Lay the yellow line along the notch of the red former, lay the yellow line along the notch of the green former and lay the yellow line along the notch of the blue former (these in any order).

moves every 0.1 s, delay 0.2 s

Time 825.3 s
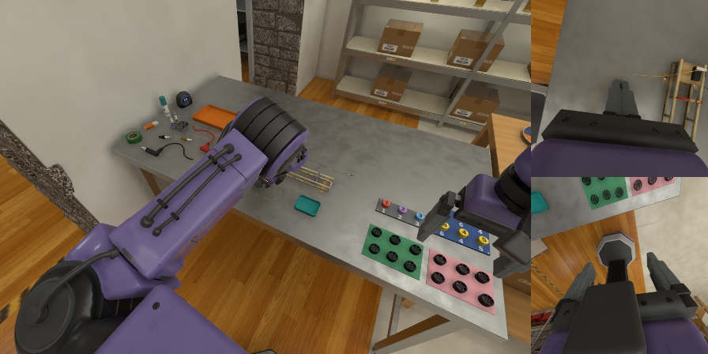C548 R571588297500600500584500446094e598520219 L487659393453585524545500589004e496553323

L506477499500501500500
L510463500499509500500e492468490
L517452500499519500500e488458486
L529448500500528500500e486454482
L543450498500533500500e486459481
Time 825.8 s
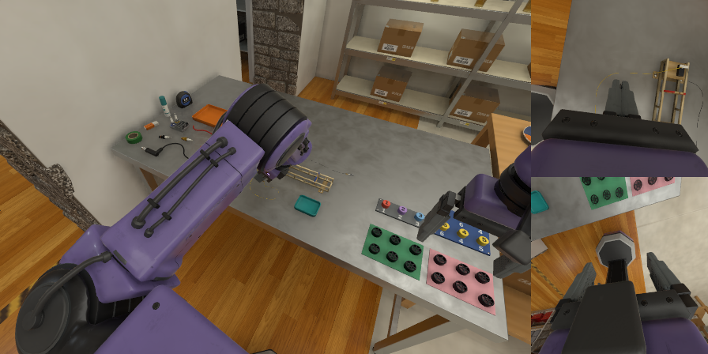C548 R571588297500600500584500446094e598520219 L491648392456585528554500584004e494543319

L557460497500535500500e491471484
L566470496500535500500
L572479496500535500500
L574484495500536500500
L575485494500536500500
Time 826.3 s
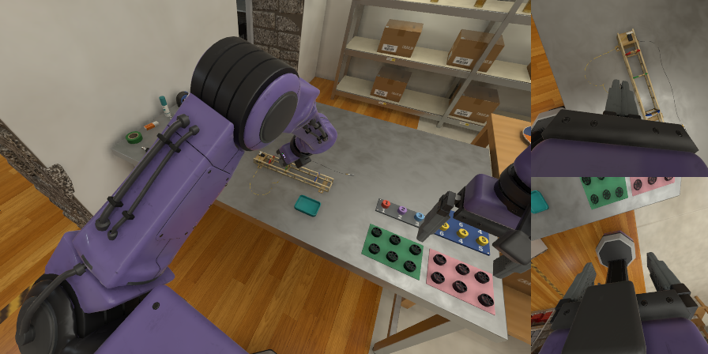C548 R571588297500600500584500446094e598520219 L516631391476585547589500546004e491531312

L575486493500536499500
L575486492500536499500
L575489492500536499500
L574496491500536499500
L571507490500534499500
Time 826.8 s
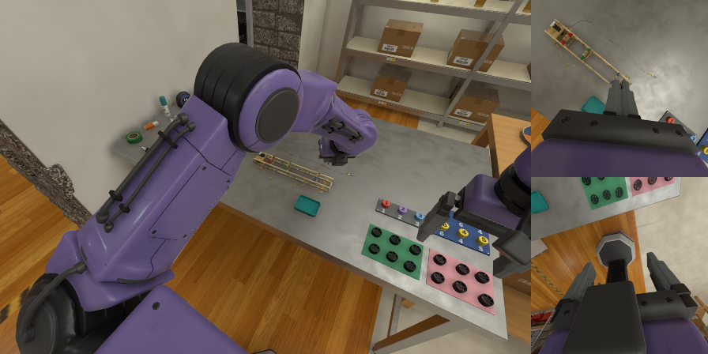C548 R571588297500600500584500446094e598520219 L549624388504585553600501491004e492534314

L558524489500529499500
L542538489500522499500
L526541490
L515535493500505499500
L507523496
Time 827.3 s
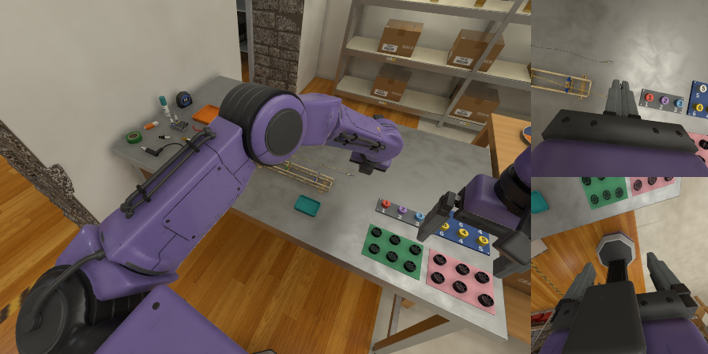C548 R571588297500600500584500446094e598520219 L573634384524585547588501453004e496548320

L503513497
L501506498500500499500
hold
L499501500
hold
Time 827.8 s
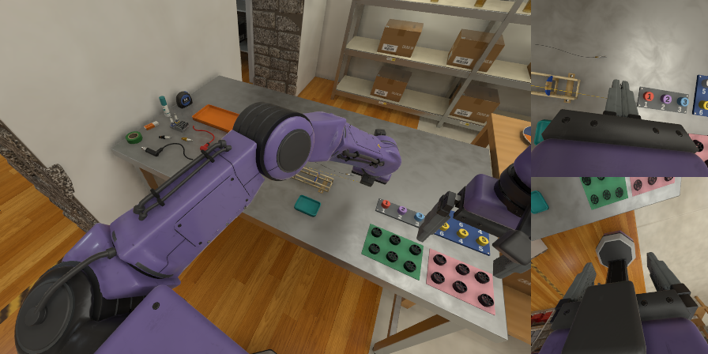C548 R571588297500600500584500446094e598520219 L575640382526585546588500452004e498552320

hold
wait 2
L501500500
L503500499
L505500497
L505499497
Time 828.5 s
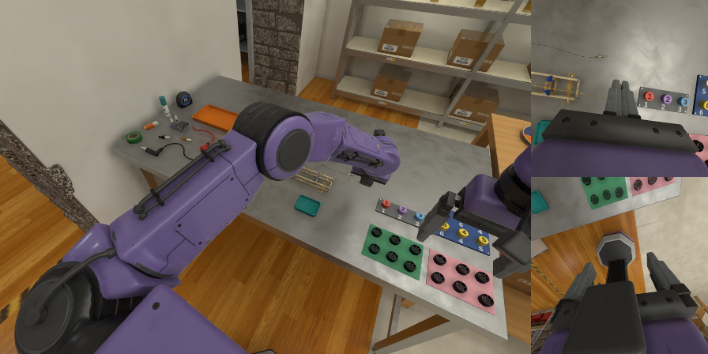C548 R571588297500600500584500446094e598520219 L575640383526585546588500452004e498552320

L505499497
L500500500
L499500500
hold
hold
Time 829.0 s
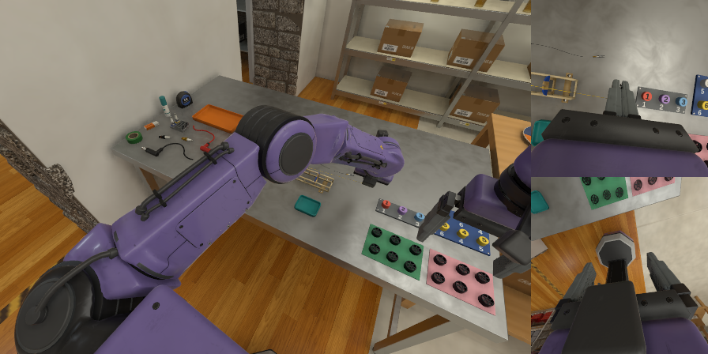C548 R571588297500600500584500446094e598520219 L576641382525585547588500452004e499553320

hold
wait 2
L501502501
L501505502
L502510502
L502514502
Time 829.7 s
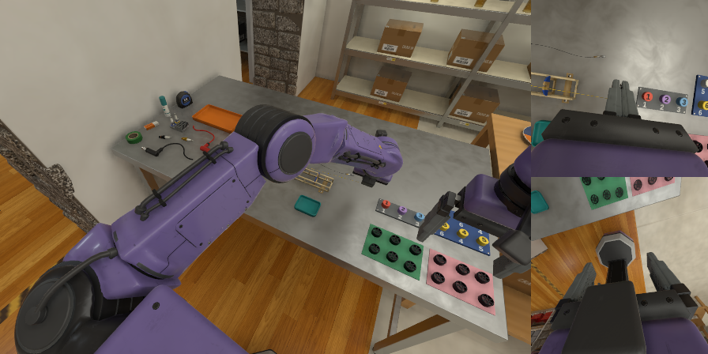C548 R571588297500600500584500446094e598520219 L576641383526585546588500452004e499554320

L502516501
L502515500
L501510500
L500506499
hold
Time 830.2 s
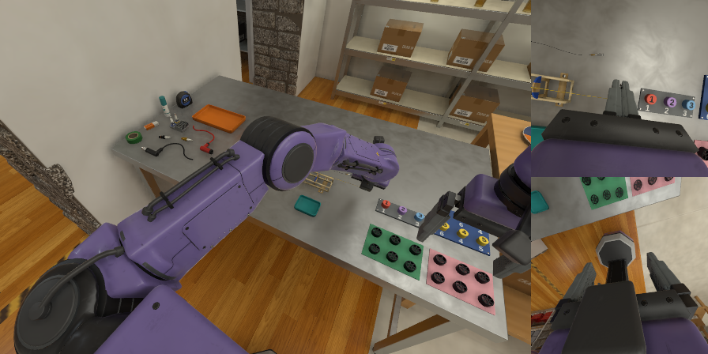C548 R571588297500600500584500446094e598520219 L577647383526585546588500452004e500559320

hold
L501500500
hold
hold
hold
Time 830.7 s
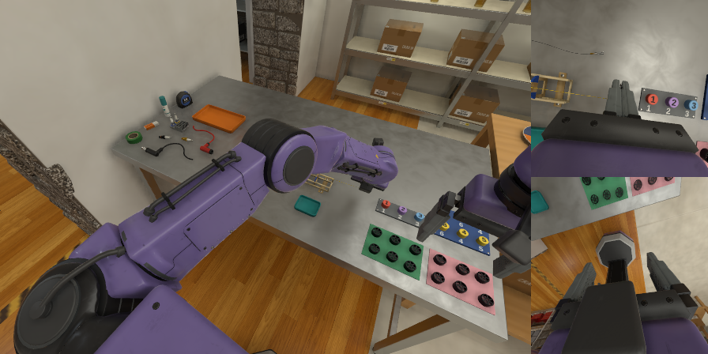C548 R571588297500600500584500446094e598520219 L577648383526585546588500452004e501559320

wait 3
L500501500500500500507
L500502500
L500505499
L500507499
L500509499500500500507
L500510500
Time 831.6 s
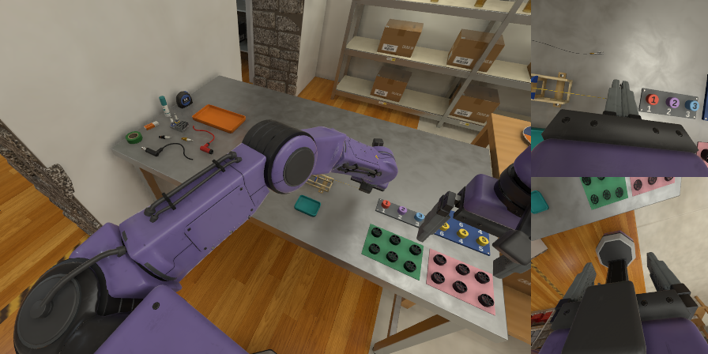C548 R571588297500600500584500446094e598520219 L577649383526585546588500452004e501560320

L499510501
L497511502
L496512502
L495514502
L496514502
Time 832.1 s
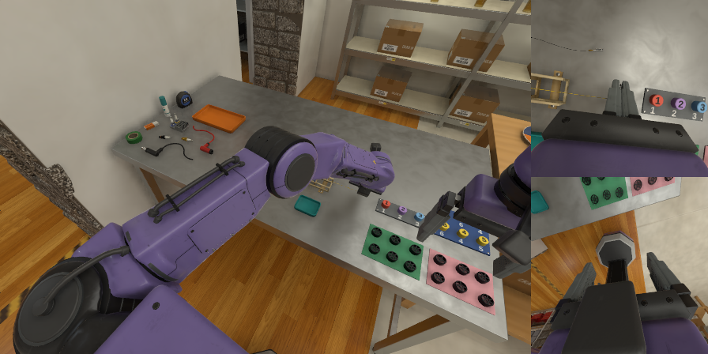C548 R571588297500600500584500446094e598520219 L577654383526585546588500452004e501564321

L497513502
L498511501
L499507501
hold
hold
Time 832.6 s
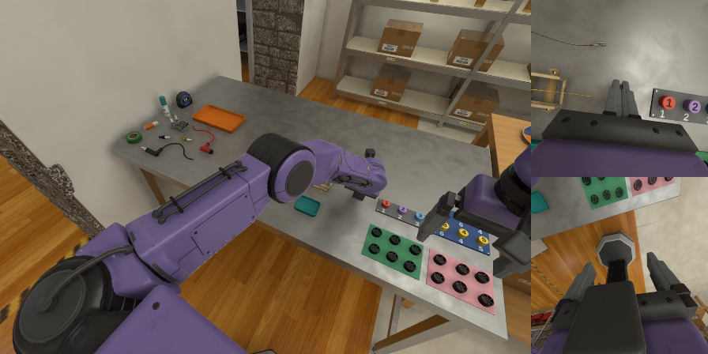C548 R571588297500600500584500446094e598520219 L575659384526585546588500452004e501567321

hold
L500500500500500500510
hold
hold
hold
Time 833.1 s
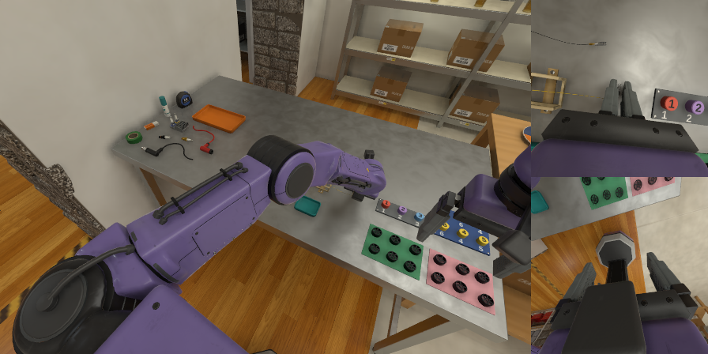C548 R571588297500600500584500446094e598520219 L575660384526585546588500452014e501568321

L499499499500500500505
L499496499
L499490499500500500506
L498476496
L495461491500500500508
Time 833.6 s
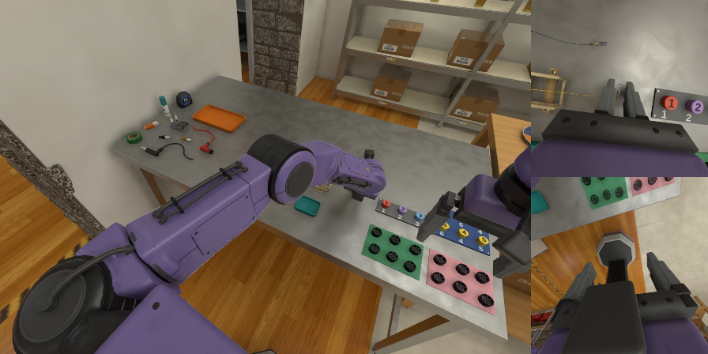C548 R571588297500600500584500446094e598520219 L575659384526585546588500452025e501566321

L490449482
L485444474500500500506
L483445471
L485452472
L489466480
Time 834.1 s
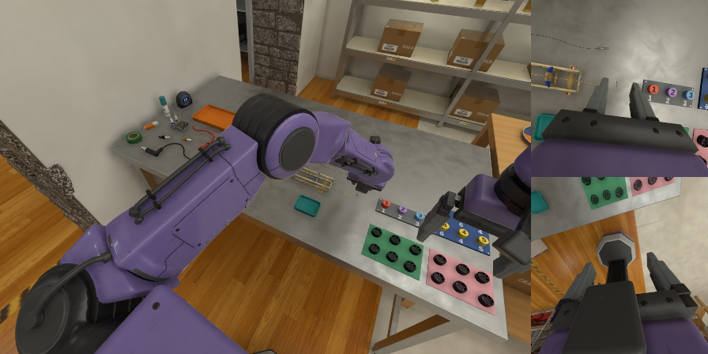C548 R571588297500600500584500446094e598520219 L571638376526584547588500452039e497542315

L493481488
L497492495
hold
hold
hold
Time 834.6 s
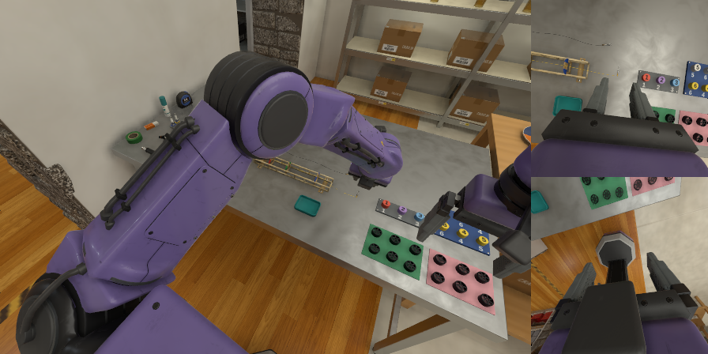C548 R571588297500600500584500446094e598520219 L568628370526585547588500452039e494533311

hold
hold
hold
hold
hold
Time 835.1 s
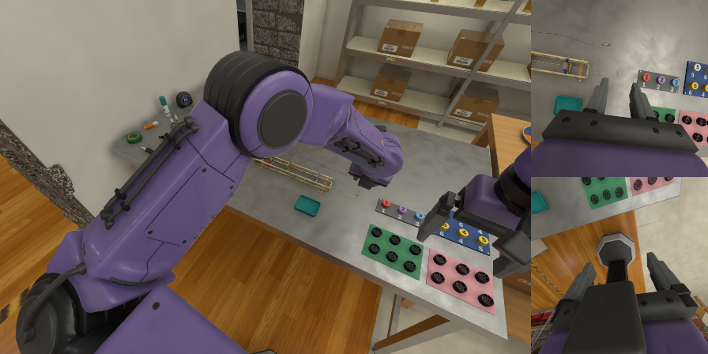C548 R571588297500600500584500446094e598520219 L568628370526585546588500452039e494533311

hold
hold
hold
hold
hold
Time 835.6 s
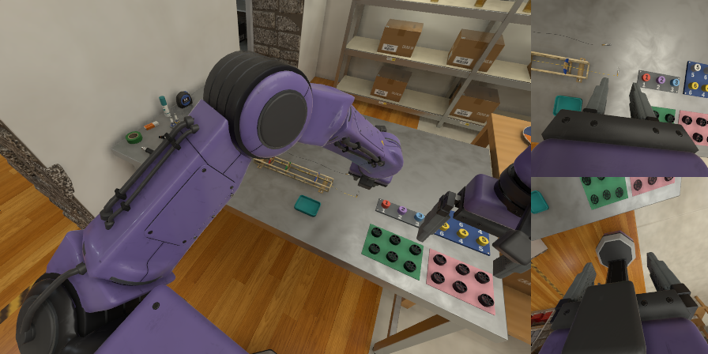C548 R571588297500600500584500446094e598520219 L568628370526585546588500452039e494533311

done
